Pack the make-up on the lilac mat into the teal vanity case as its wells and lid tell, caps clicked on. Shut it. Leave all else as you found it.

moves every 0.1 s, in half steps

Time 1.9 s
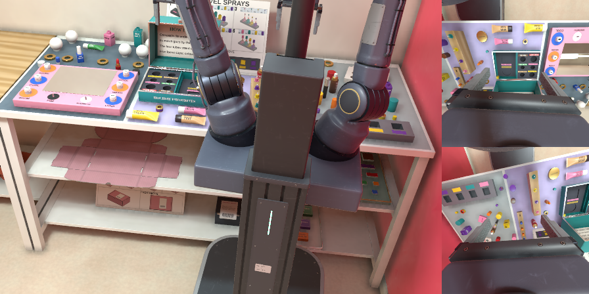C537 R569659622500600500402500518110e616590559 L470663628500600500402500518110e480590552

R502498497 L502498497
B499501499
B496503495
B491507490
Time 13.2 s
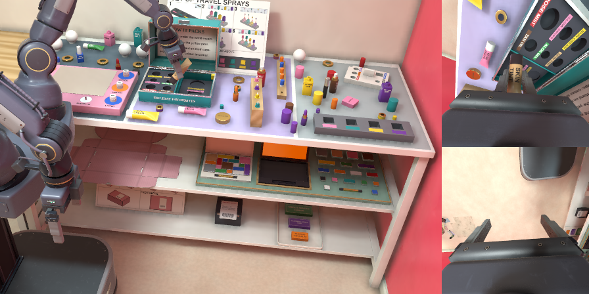C537 R423707445500600500507500600110e370591448 L472713639529595512463500593027e404603615

L475500596526470443500
L476502592526470445500
L474504591530472448500
L475506589532472452500
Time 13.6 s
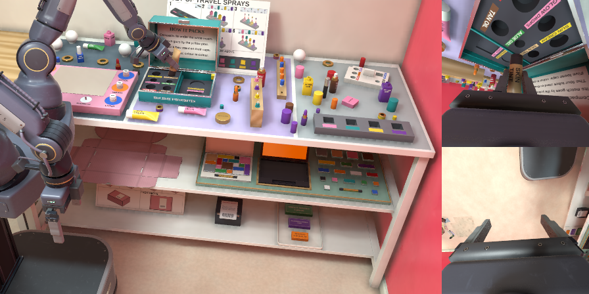C537 R423707445500600500507500600110e370591448 L466715659557573538444501583027e403602613

L477510576530476462500
L483518548521486475500
L492518523512494489500
L496510509
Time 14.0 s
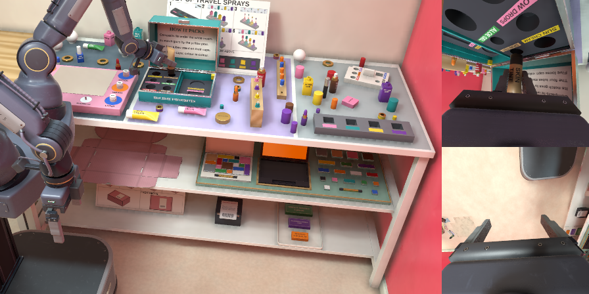C537 R423707445500600500507500600110e370591448 L463718668563558552436500577027e415610615

L499500502
hold
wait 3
L501500498
hold
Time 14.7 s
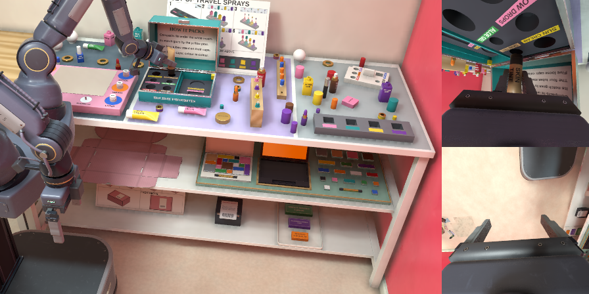C537 R423707445500600500507500600110e370591448 L463718668563558552436500577027e416610615

hold
hold
hold
L498502499
L497506498499498497500
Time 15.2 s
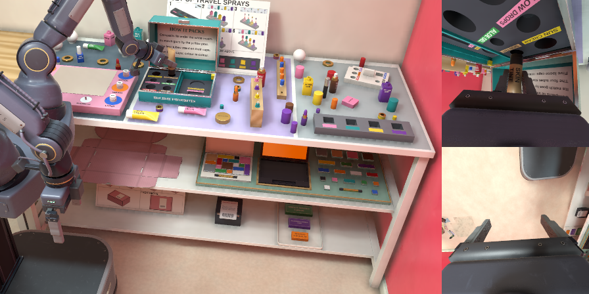C537 R423707445500600500507500600110e370591448 L464719668563558552436500577027e416611615

L497508498
L498508499
L498508499
L498510499
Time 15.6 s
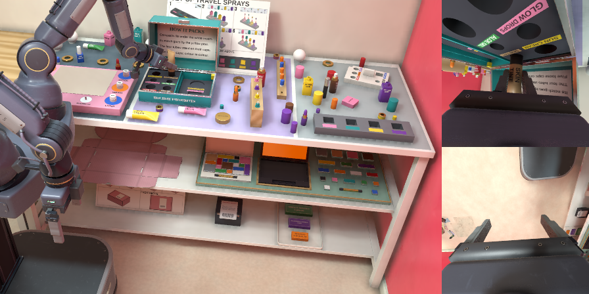C537 R423707445500600500507500600110e370591448 L463721668563557552436501577027e418612615

L498510499
L498508499
L498508499
L498508499
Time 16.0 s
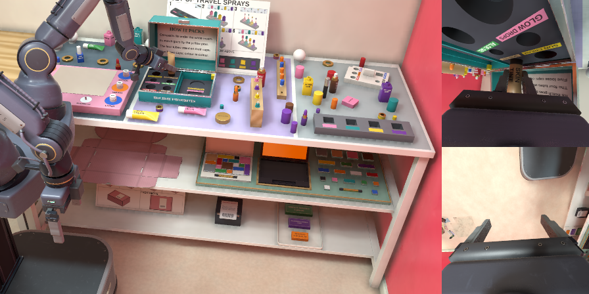C537 R423707445500600500507500600110e370591448 L464723668563557552436501577027e420614616

L498508499
L498508499
L498508499
L498508499
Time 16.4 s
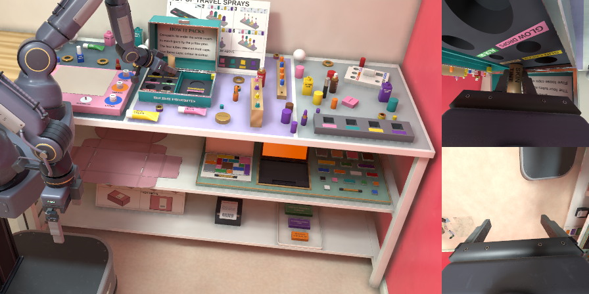C537 R423707445500600500507500600110e370591448 L464726667563557552436501577027e421616617

hold
L497500501
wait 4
L498498499500500500515
hold
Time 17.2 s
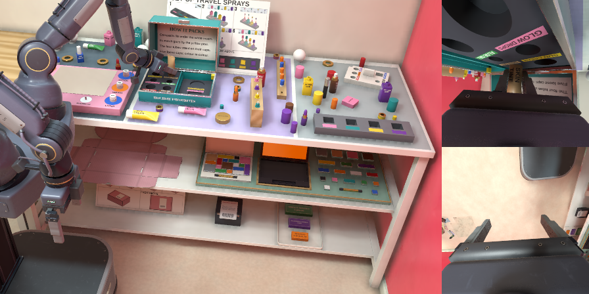C537 R423707445500600500507500600110e370591448 L464726667563558552436501577027e422617617

hold
hold
hold
hold
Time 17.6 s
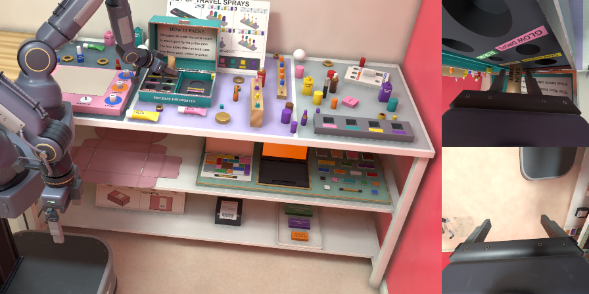C537 R423707445500600500507500600110e370591448 L464726667563558552436501577042e422617617

L492494495
L481484485502500501500
L471474471499502504500
L464468457495506508500
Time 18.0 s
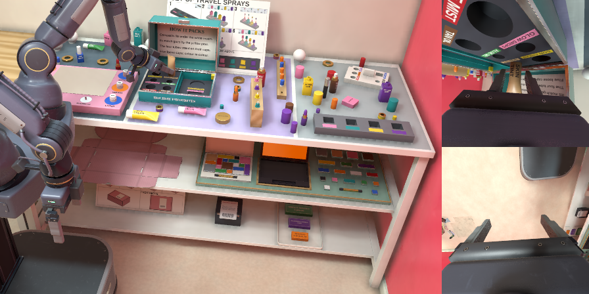C537 R423707445500600500507500600110e370591448 L459722663562559551437500577042e419613615

L467474440485512519500
L477492425473520535500
L487504425468524546500
L490506431471526548500
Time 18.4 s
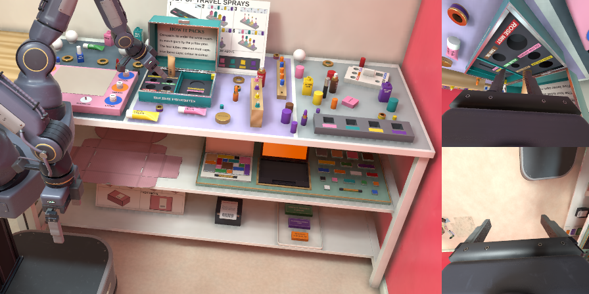C537 R423707445500600500507500600110e370591448 L455721648550581530448500586042e405602612

L490506438476524544500
L488506437478524548500e462502532
L486504431477526554500e491510525
L485504421475528560500
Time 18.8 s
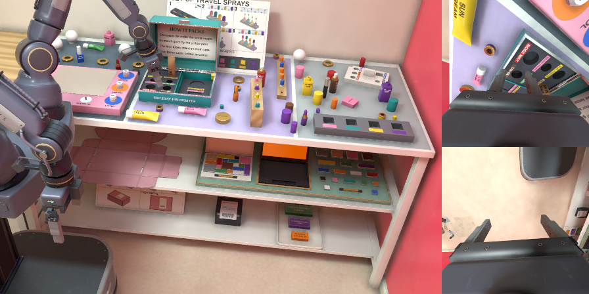C537 R423707445500600500507500600110e370591448 L453722635519598508466499594042e397601617

L485502421477528561500
L483502424482528560500
L481500427485528562500
L480498429490530566500
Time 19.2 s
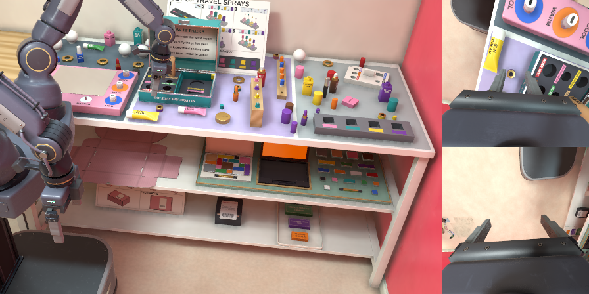C537 R423707445500600500507500600110e370591448 L450723619475597497487500599042e409607617

L482494433493528565500
L483492434497528563500
L485492440499526559500
L482500457502520544500
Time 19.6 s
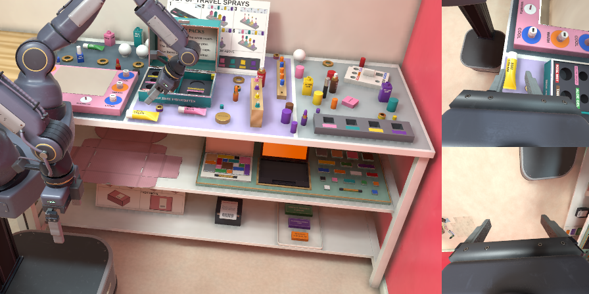C537 R423707445500600500507500600110e370591448 L447722605436576505507500600042e428619610

L482512476501512527500
L485512490501506513500
R497498501
hold
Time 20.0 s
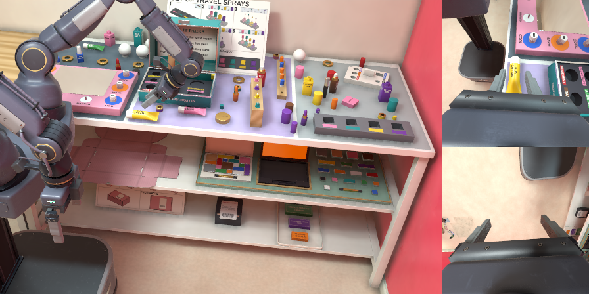C537 R423707445500600500507500600110e369591448 L445723604430571508511499599042e434624607

hold
L490514501
L483528501497498501500
L475540502
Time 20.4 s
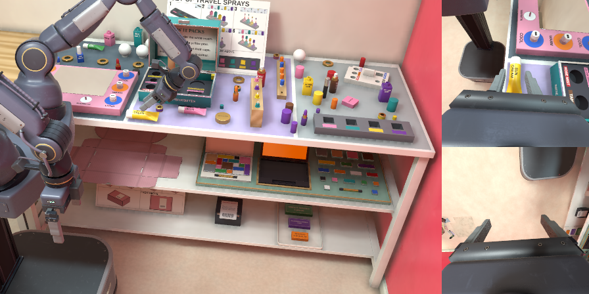C537 R423707445500600500507500600110e369591448 L443727604429570507510501600042e434625608

L472548503500498500500
L475542502501498498500
L477536502
L482526502
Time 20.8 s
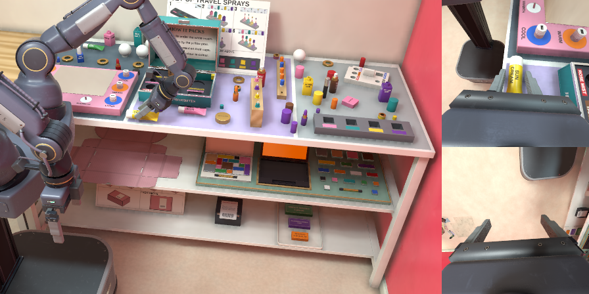C537 R423707445500600500507500600110e369591448 L438736604429571506509500600042e436629609

L484522502
L490512501
hold
hold
hold
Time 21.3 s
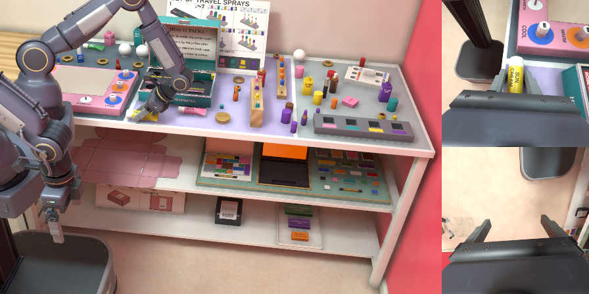C537 R423707445500600500507500600110e369591448 L436739604430571506509500600042e437631610

L500498500500500500497
hold
hold
hold
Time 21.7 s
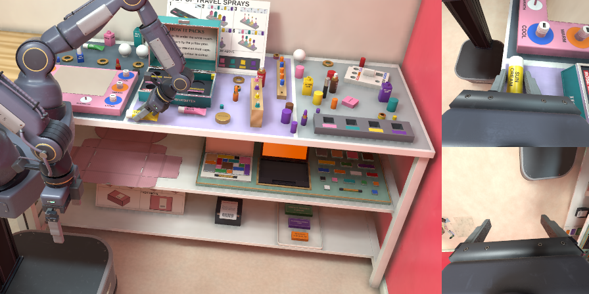C537 R423707445500600500507500600110e370591448 L436739604429571506509500600039e437631610

L498500499500500500497
hold
L498498499500500500497
hold
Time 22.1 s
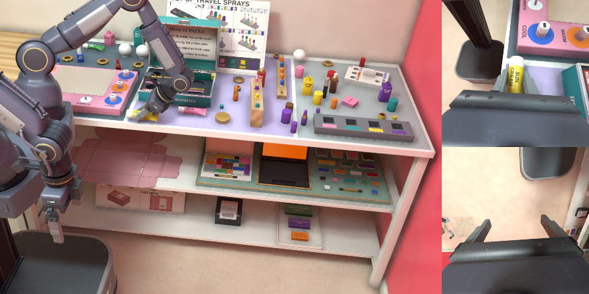C537 R423707445500600500507500600110e370591448 L436739604429570506509500600033e437631609

L497498501500500500497
hold
L499500502500500500497
hold
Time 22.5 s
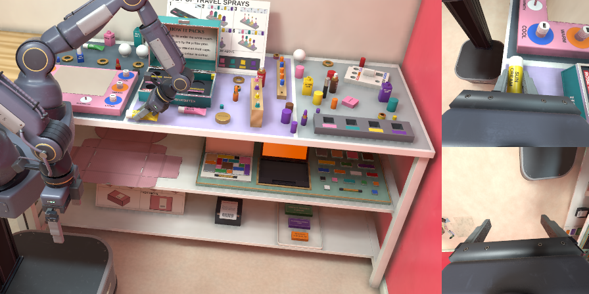C537 R423707445500600500507500600110e369591448 L436739604429570506509500600030e437631610

L499490502499498497497
L499472502
L502450516499494487497
L507432540499484468500
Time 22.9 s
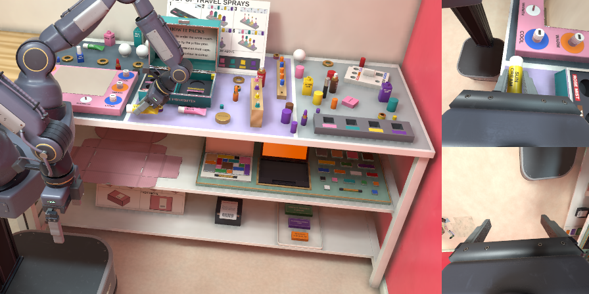C537 R423707445500600500507500600110e369591448 L437731607435576503505500600029e433626611

L510424564500476452500
L511426574503472445500
L515434579505470441497
L518450581508470441500
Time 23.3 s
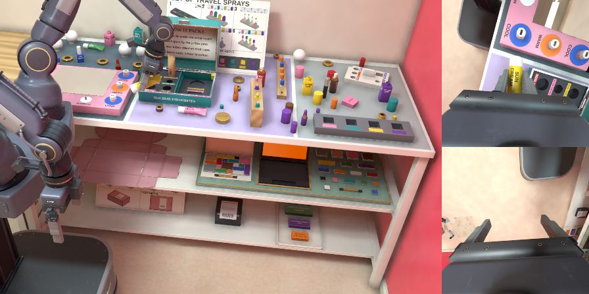C537 R423707445500600500507500600110e370591448 L440717623471595495485500599029e407606616

L519470584512470441500
L518486586515470441500
L517496588518470443500
L516500589523470443500
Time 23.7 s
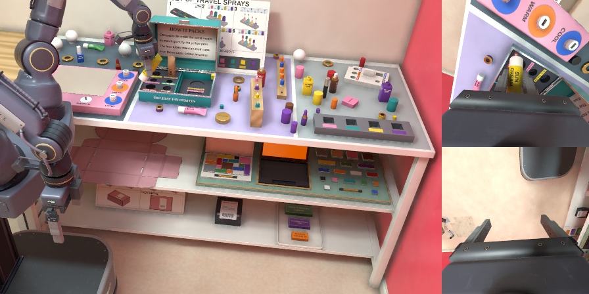C537 R423707445500600500507500600110e370591448 L444714641514599505463500593029e391598616

L516502589525470444500
L515506591528470447500
L513510593531470449500
L510512588532472452500
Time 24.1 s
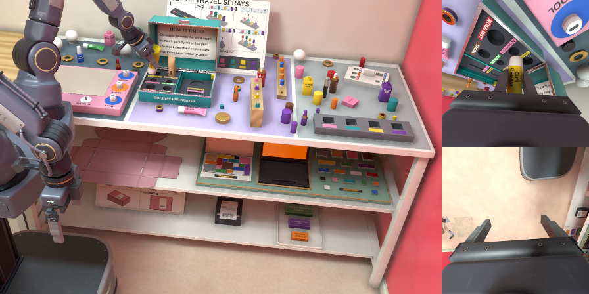C537 R423707445500600500507500600110e370591448 L448716661545584531444500583029e387599619

L506514571528478461500
L502522544519486474500
L502522518510492488500
L501512506
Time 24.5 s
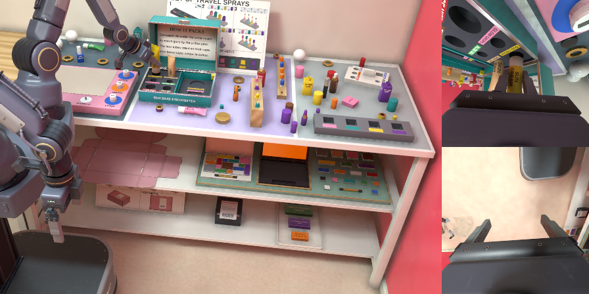C537 R423707445500600500507500600110e370591448 L448720669554571545436500577029e391606627

hold
hold
hold
L499504497
L499508497500502500500
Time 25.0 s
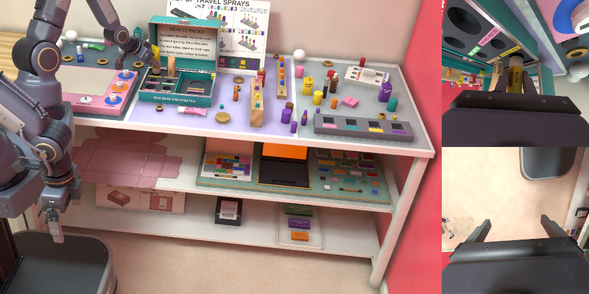C537 R423707445500600500507500600110e370591448 L449721669554571545436500577029e392606628

L498510499
L498508499
L498508499
L498498499
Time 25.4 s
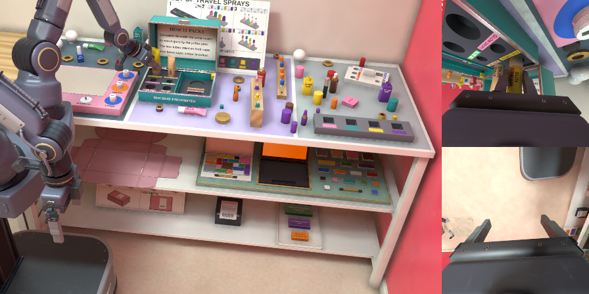C537 R423707445500600500507500600110e370591448 L449723669554571545436500577029e393608629

hold
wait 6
L497496501
L497500501
L498504499
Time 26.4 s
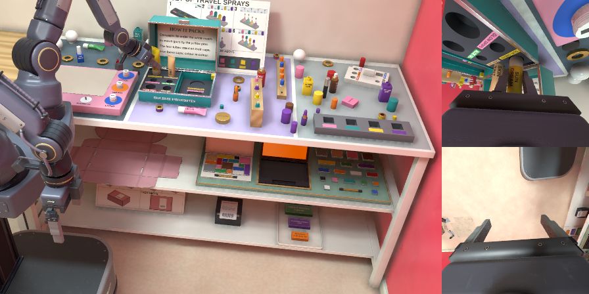C537 R423707445500600500507500600110e370591448 L448723669554571545436500577029e392608629

L498508499
L498510499
L497510501
L498510499
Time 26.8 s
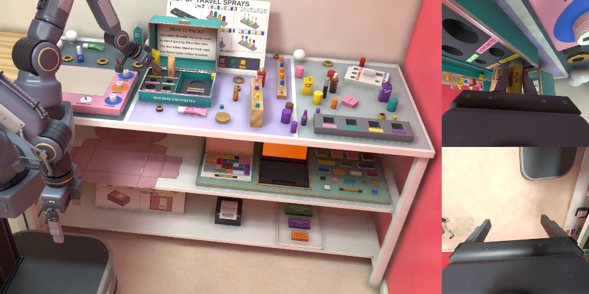C537 R423707445500600500507500600110e370591448 L448725669554571545436500577029e394609630

L498510499
L498510499
L498510499
L498510499
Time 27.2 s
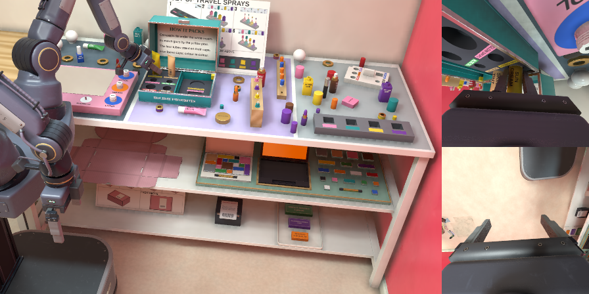C537 R423707445500600500507500600110e370591448 L449728669554571545436500577029e395611632

hold
L498498499
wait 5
L498498499500500500513
hold
hold
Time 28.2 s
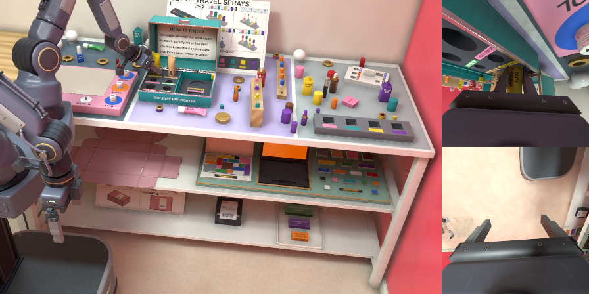C537 R423707445500600500507500600110e370591448 L449728669554571545436500577029e395612632

hold
hold
hold
hold
L490488493
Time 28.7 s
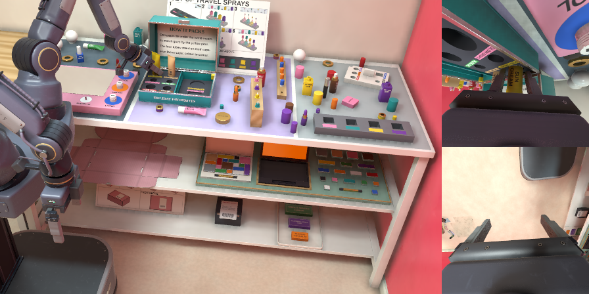C537 R423707445500600500507500600110e370591448 L449728669554571545436500577042e395612632

L481476485
L474468481
L471464479498500499500
L462466496496506502500
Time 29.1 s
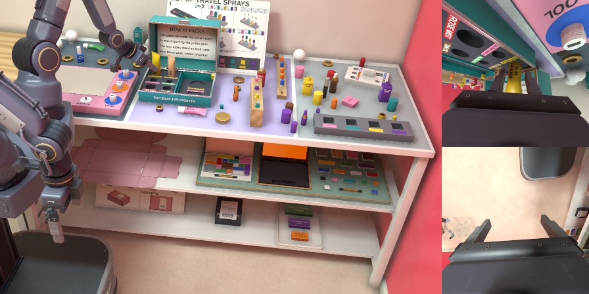C537 R423707445500600500507500600110e370591448 L444722666554571544436500577042e390606628

L449470519492512509500
L454482527492512509500
L466492523496510507500
L477500516496508507500
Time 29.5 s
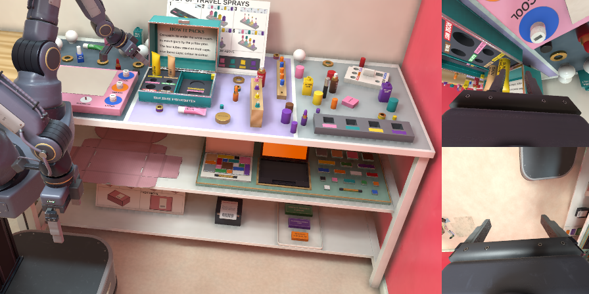C537 R422707445500600500507500600110e370591448 L435718670554576537443501582042e379602626

L482500517497506505500
L480502516497506505500
L480500516497508505500
L480500516497508505500
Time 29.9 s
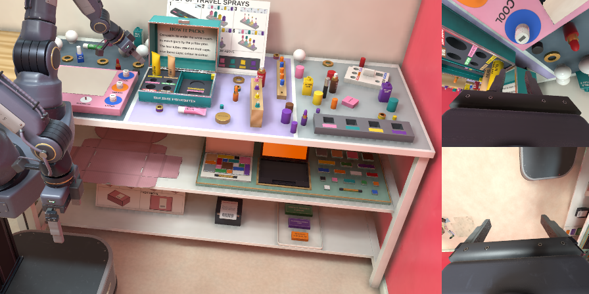C537 R423707445500600500507500600110e370591448 L431718674552579532447501585042e372604629

L481498518497506505500
L481500518497506505500
L478500519497508505500
L465500532496512509500
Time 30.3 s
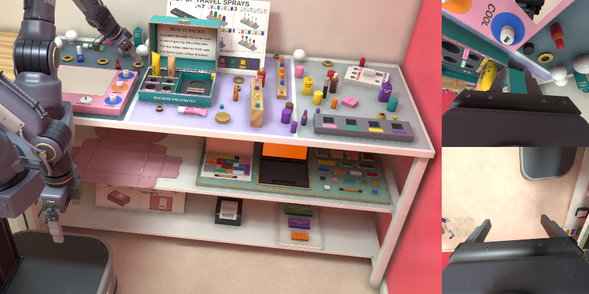C537 R423707445500600500507500600110e370591448 L427718678550582528451501587042e371604630

L448502547493518514500
L437502556491520518500
L421504570489526524500e512526529
L407504580490530527500e512538539
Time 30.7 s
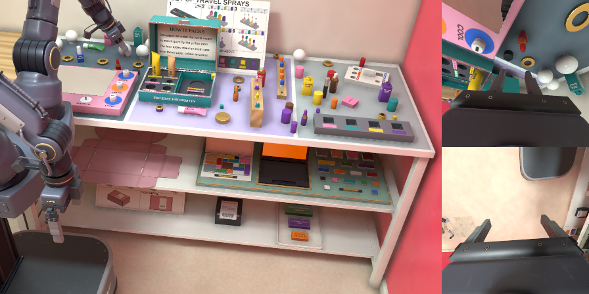C537 R423707445500600500507500600110e370591448 L415719690543589516465501594042e376607633

L397504588492530531500e527548546
L400502590494532532500e544560550
L402502591495532530500e546574554
L401502593497532529500e544590557
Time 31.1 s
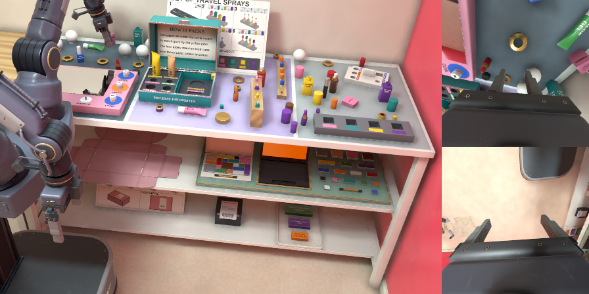C537 R423707445500600500507500600110e370591448 L393720710524597502487501599042e383620643

L400500594500532529500e532602557
L403498594502532530500e513614556
L411496585503530528500e492614552
L425496575504526524500
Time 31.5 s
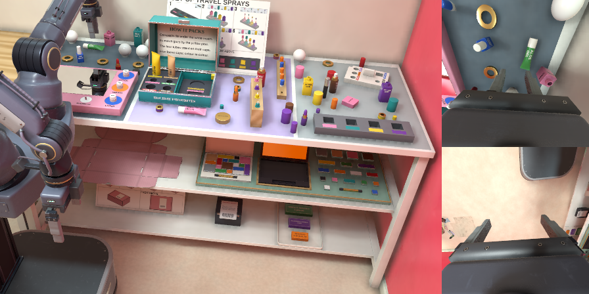C537 R423707445500600500507500600110e370591448 L373720729502600499510501600042e386643655

L442504555503520517500
L464516534503510509500
L482516517504504505500
hold
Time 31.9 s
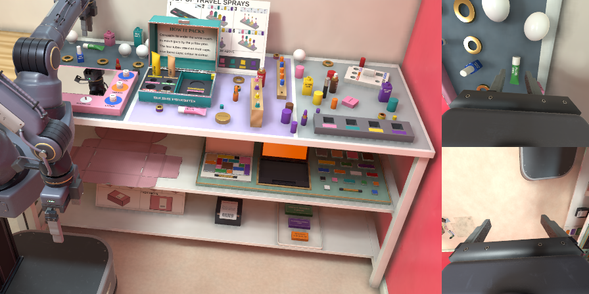C537 R422707445500600500507500600110e370591448 L364723737493600500519501598042e378657660

L499498502
hold
hold
L499502497500500500490
